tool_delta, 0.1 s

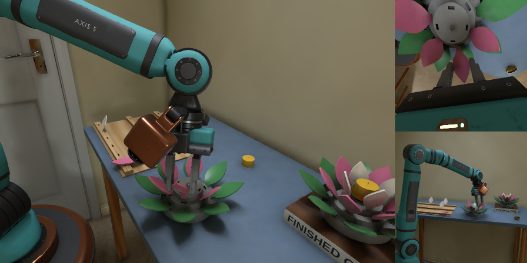R -26 305 388, -6 95 -30, 98 -1 -20, 38. Camera 406, 1 42 91, 100 -2 0

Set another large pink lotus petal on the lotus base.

R501500503500500500498
